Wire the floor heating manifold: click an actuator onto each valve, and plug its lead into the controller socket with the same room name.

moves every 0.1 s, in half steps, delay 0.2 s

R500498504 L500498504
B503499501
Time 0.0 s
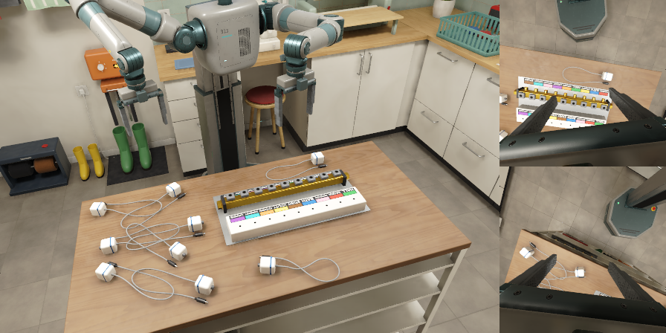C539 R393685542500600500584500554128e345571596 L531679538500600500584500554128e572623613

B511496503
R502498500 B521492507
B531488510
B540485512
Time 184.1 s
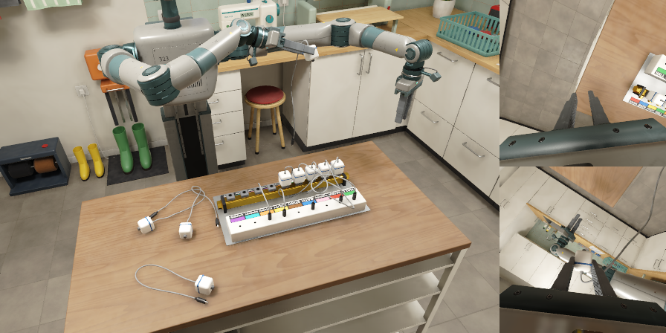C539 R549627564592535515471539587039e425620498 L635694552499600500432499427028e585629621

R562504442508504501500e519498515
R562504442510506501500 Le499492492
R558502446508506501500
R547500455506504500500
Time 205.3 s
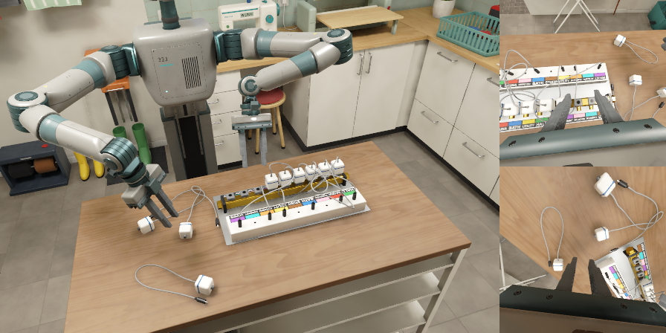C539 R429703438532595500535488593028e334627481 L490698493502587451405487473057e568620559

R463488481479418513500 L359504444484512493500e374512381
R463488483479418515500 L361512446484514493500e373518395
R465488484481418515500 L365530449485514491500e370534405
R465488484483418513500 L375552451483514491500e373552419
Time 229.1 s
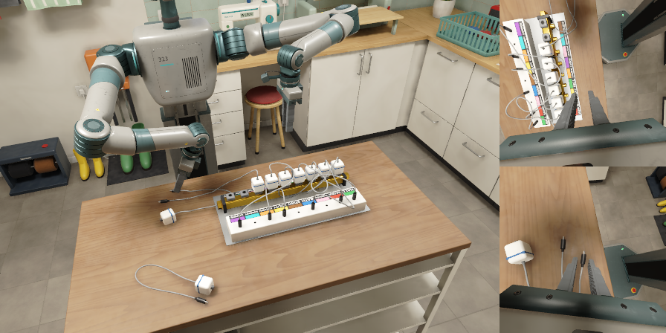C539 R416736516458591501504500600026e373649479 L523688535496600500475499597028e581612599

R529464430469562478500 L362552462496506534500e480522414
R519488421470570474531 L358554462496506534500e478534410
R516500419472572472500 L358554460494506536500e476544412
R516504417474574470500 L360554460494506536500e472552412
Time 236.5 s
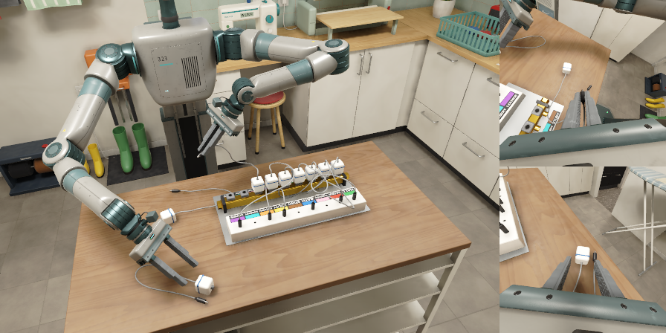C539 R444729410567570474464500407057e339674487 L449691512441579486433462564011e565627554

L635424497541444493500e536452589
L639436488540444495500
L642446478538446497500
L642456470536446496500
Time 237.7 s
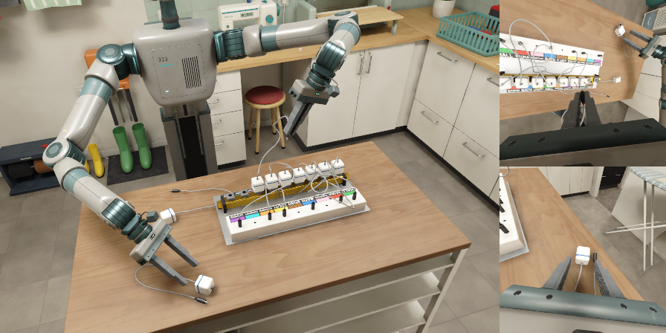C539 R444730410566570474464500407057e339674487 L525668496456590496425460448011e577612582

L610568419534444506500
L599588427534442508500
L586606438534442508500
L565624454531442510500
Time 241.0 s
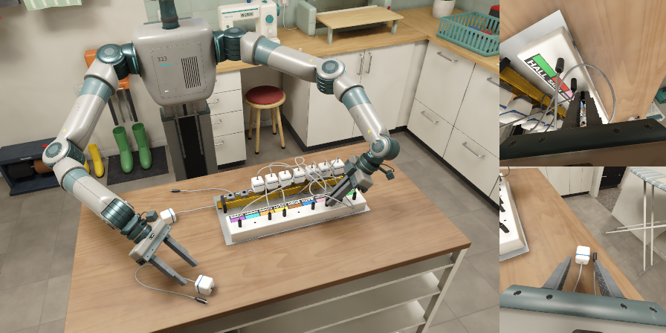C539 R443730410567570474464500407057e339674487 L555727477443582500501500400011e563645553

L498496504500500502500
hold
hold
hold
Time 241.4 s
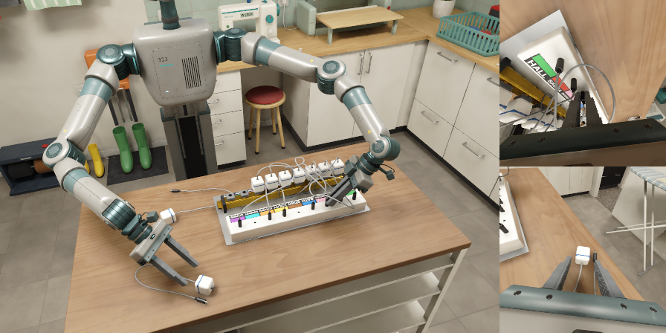C539 R444730410566570474464500407057e339674487 L555727477443582501501501400011e564645553

R508506499
R516518495
R528530494
R535536492500498502500
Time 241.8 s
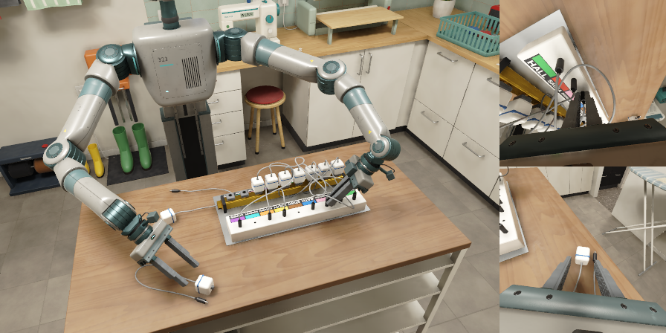C539 R445730409566570474464500407057e339674487 L555727477442582500501501400011e564645553

R535534492
R529526492
R516514497
R506504500
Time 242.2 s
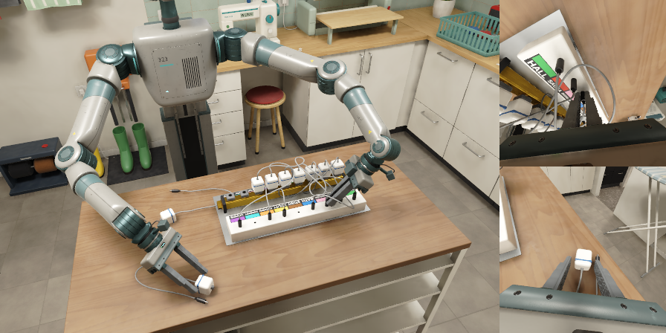C539 R451737408566571475465500406057e348677487 L555727477442582500501501400011e564645553

hold
hold
R498498502500500500460
R498498502500500500460
R498496502500500500460
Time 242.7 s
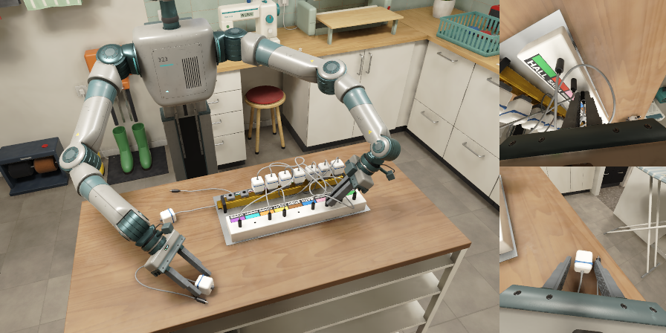C539 R452738407566571475465500406057e351678487 L555727477442582500501501400011e564645553

R498496502500500500490
R498496502500500500490
R498496502500500498490
hold
hold
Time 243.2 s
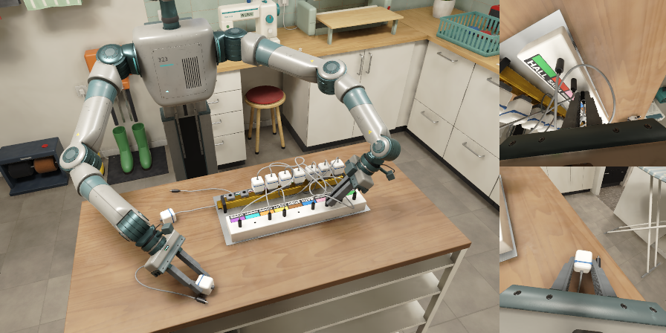C539 R452738407566571475465500406039e351678487 L555727477442582500501501400011e564645553

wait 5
R496496504
hold
hold
hold
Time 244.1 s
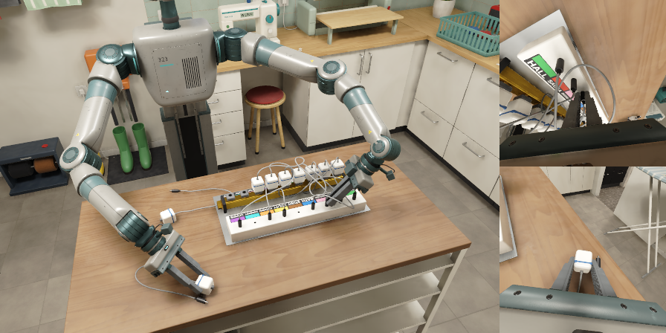C539 R452738407566571476465501406039e351678487 L555727477442582500501501400011e564645553

L498496504500500500515
hold
L498496504
hold
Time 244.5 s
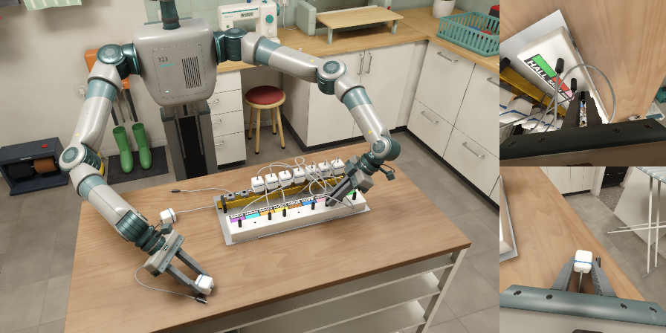C539 R452738407566571476465501406039e351678487 L555727477442582500501501400025e564645553

R498496504 L498496504
R498482504 L504486502
R498462504498498502500 L514470503
R501428508490488505500 L522436502
R503404516479472509500e487450481 L518410501
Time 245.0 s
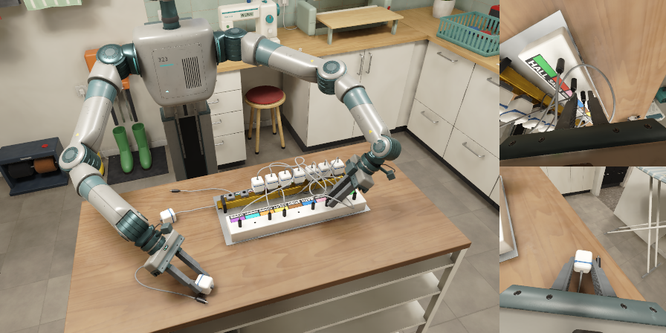C539 R452738407566571476465501406039e350678487 L556726477442582501501501400026e564644553

R506394524467456512500 L474400494
R504400530459444515500 L420412491
R508410535455438515500 L377436485
R508416537455436515500 L359456484500500500531
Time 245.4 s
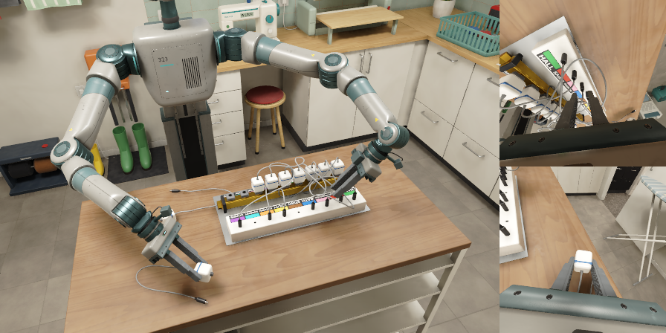C539 R453723409566571477479488403039e346670484 L558713477442582500501501400026e565638554

R511428543455434515500 L353470482e489468483
R515438551453434513500 L351476482
R516450559453434511500 L359480482
R518458565453434511500e494482498 L373482485
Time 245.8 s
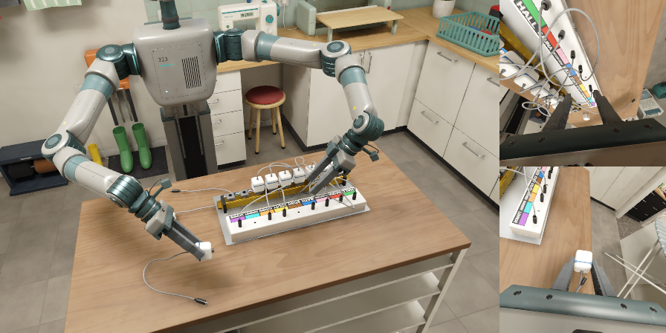C539 R455708415567572483520460410039e344663482 L535704474443582500501501400057e567629557

R519468571453434509500e496482496 L405486489
R521476576451434509500e496490498 L434490493
R522484582451434507500e498500500 L468494498
R526488586454434505500e500506502
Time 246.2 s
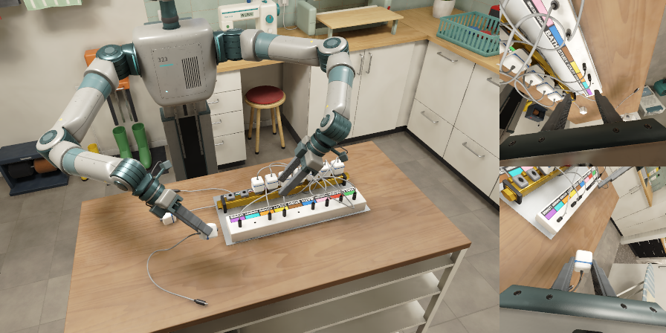C539 R458700426568573489555440442039e342659482 L512701470443582501501501400057e564625553

R526494590454434505500e504504500 L496496502
R526496590454434503500
R526498592452434501500
R526498592452434499500
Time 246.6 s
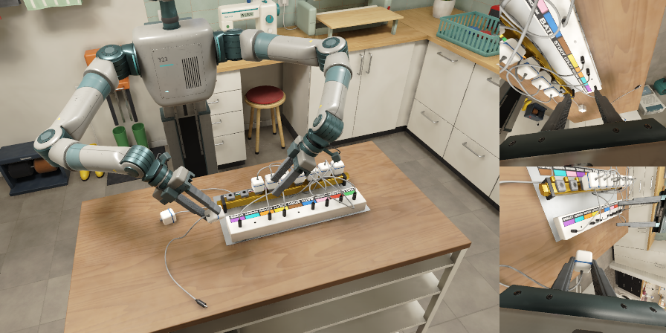C539 R463698441568573495572432488039e341659482 L508701470442582500501501400057e563624552

R526498592452434499500
R526498590452434499500
R526498590452434497500
R526500590452434495500e516502497
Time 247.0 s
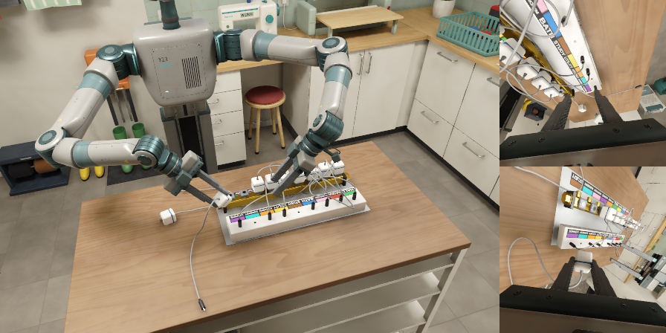C539 R468698458569573501567437539039e341660482 L508701470442582500501501400057e563625552

R526502590452434493500
R524502588452436493500
R524506584453436491500
R522512582453436489500
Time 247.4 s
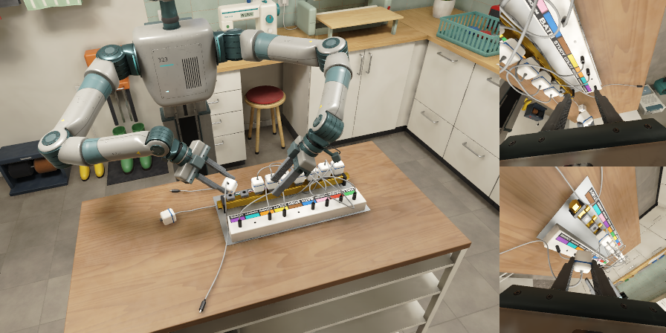C539 R473699474569572507540454579039e343661482 L508701470442582500501501400057e563625552

R519526573453436489500
R516542561453438487500
R517564543461448489500e515536509
R518578529473462490500e517540511
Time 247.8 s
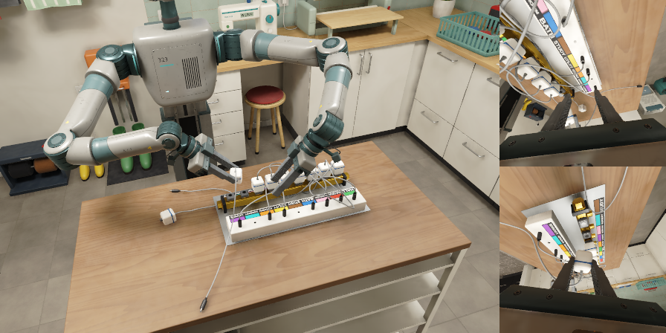C539 R478701488569571513502480598039e347663482 L508701470442582500501501400057e563625552

R519570517484480495500e519536509
R517550509
R510524505
R504508504
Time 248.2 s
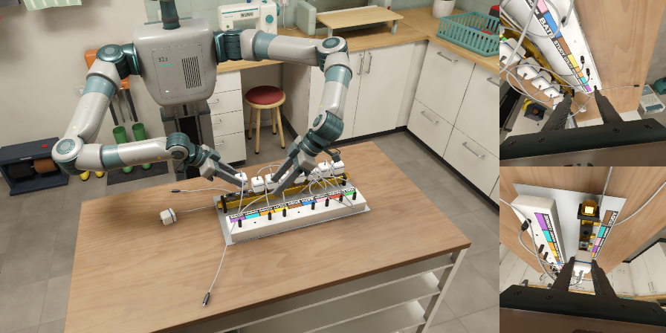C539 R481714494569570518475500597039e350670484 L508701470442582500501501400057e563625551

hold
hold
hold
hold
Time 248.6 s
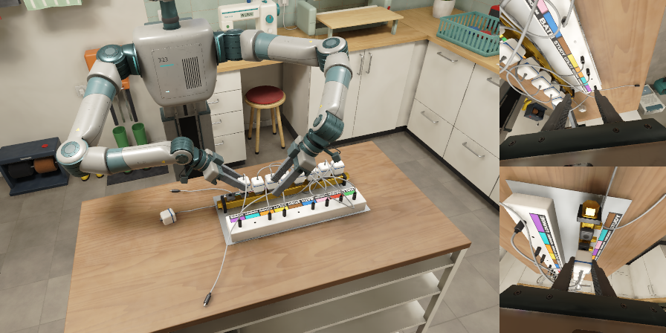C539 R483718495569571517475501597039e352672484 L508701470442582500501501400057e563625552

hold
R498496500 L496498502
R498498500
R498498500 L496498500
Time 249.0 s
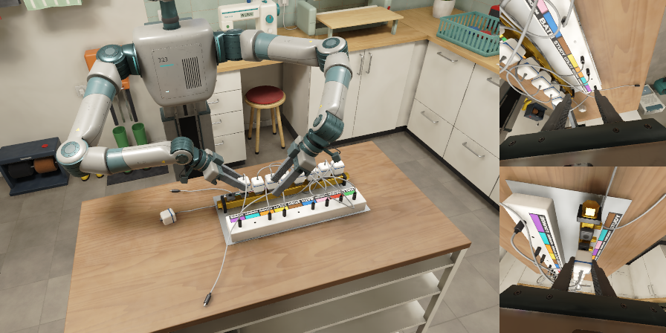C539 R483718495569571517475501597039e352672484 L508701470442582500501501400057e563625552

hold
hold
hold
hold
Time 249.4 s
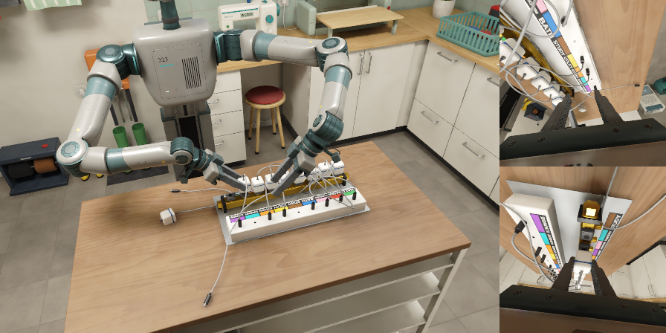C539 R483718495569571517475501597039e352672484 L508701470442582500501501400057e563625551

R496498500498500500500
R494500500
hold
hold
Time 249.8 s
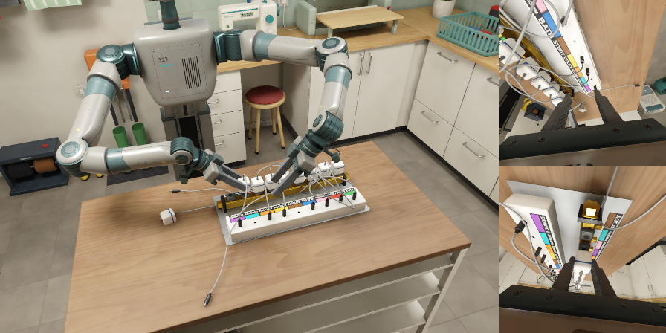C539 R483718494569571517475501597039e352672484 L508701470442582500501501400057e563625551

R498502502
R498506502
R498512502
R498520504
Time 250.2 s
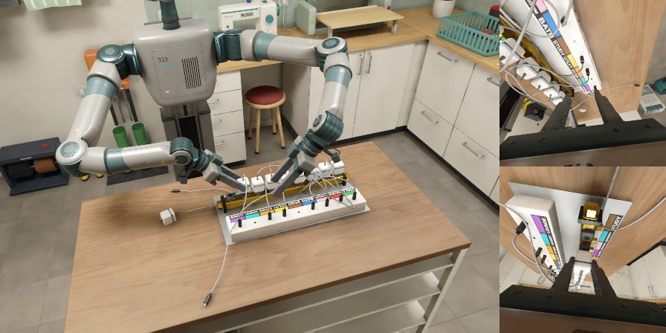C539 R483718494569571517475502597039e351672484 L508701470442582500501501400057e563625551

R498526504500500504500
R498534506 L498498502
R499542508501500508500
R499546508
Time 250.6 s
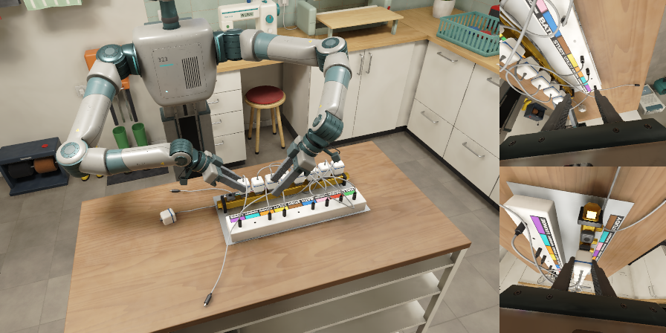C539 R483719494570570516475502597039e351673485 L508701470442582500501501400057e563625551

R499546508501500510500
R497536508
R498524506500498506500
R498510504500498504500
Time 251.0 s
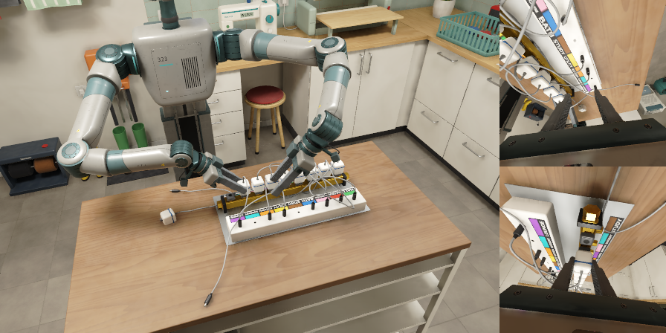C539 R483720494569570517475502597039e351674485 L507701470442582500501501400057e562625551

R498500504500498502500
R498494502
R498492502500500500500
hold
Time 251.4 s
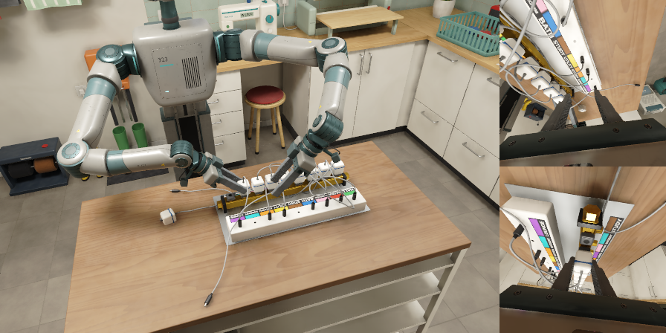C539 R483720494569570517475502597039e351674485 L508701470442582500501501400057e562625551

hold
hold
hold
hold
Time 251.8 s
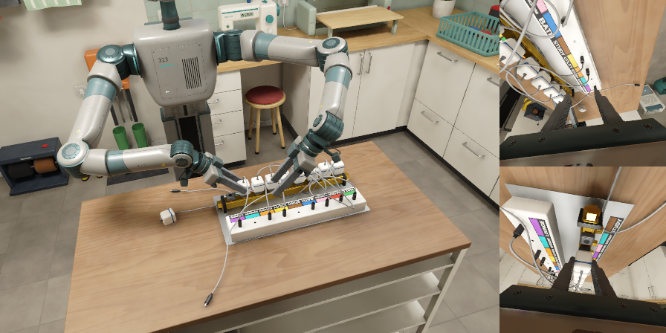C539 R483720494569570517475502597039e351674485 L508701470442582500501501400057e563625551

R498492502500500500514
hold
hold
R496502502500500500500
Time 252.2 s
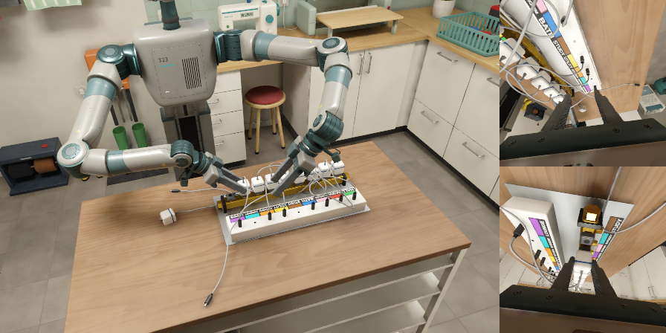C539 R483720494569570517475502597053e351673485 L508701470442582500501501400057e563625551

R494500502 L496500500500502500471
R486490499 L491502491494506500500
R472474496 L481504481484512497500
R447448490 L465510459466524494500
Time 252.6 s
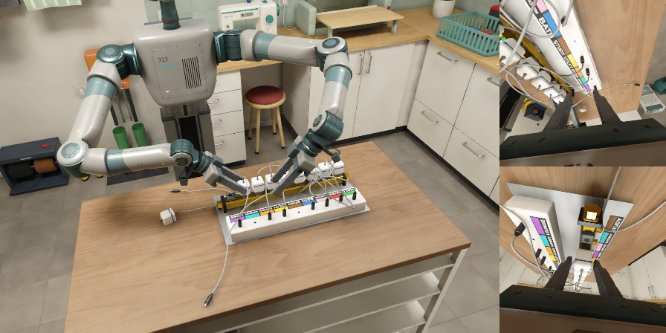C539 R483719494569570517475502597053e351673485 L508701470442582500500501400037e562625551

R421432485496500506500 L450516438451536491500
R397450481486496527500e453416483 L437522422439546486500
R383484480474494550500e488394475 L430522411433552481500
R383518480467490570500 L428524407429554477500
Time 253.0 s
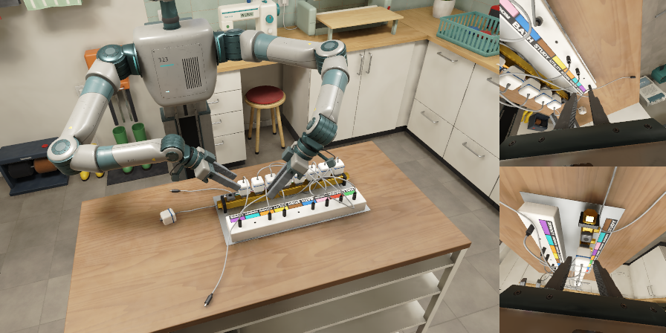C539 R474712492568571516475502597053e343668484 L503703463444583494487484402028e560627548

R387536478465490578504 L428526405430554475500
R391546480464488584500 L428526405430554473500
R391548480466488586500 L428526405430554469500
R391548480466488586500 L428526405432554463500
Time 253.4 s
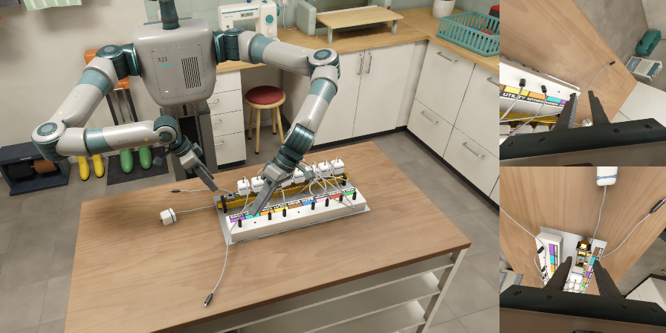C539 R454713488538592504468509594053e344650480 L490708446450583476453451427028e553631540

R391546480468488584500 L426526405433552461500
R395544483470488582500 L428528407435550457500
R405540483475490576500e614482506 L432534411435550453500
R429530487482494559500e602474509 L436540417435548451500
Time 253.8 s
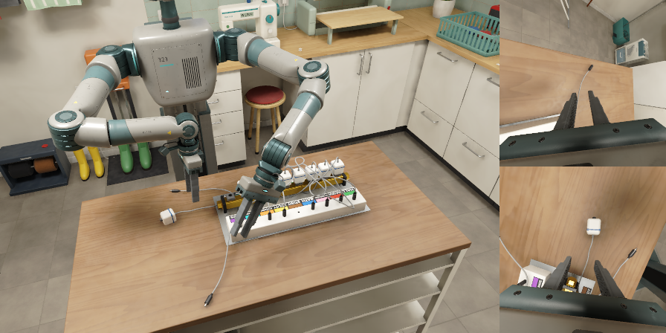C539 R435722485488598485456508590057e361641477 L477713429455579458423442472028e543637531

R453518491487496539500 L441550426437546450500
R474508496493498522500 L452560439443542448500
L461564453449538450500
L474556470461528461500
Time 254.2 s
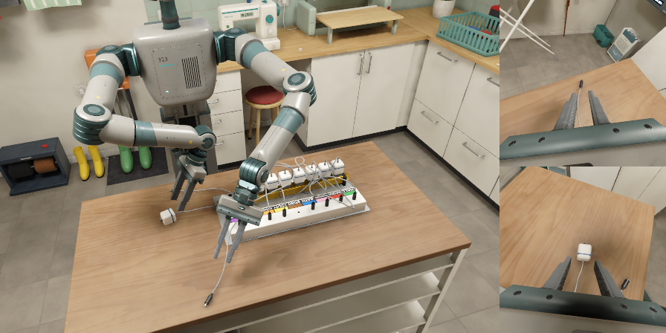C539 R421728482454584473450501587057e378637478 L465721413462571441408466518028e530643523

L485542485474518474500
L496522496485508487500
hold
hold
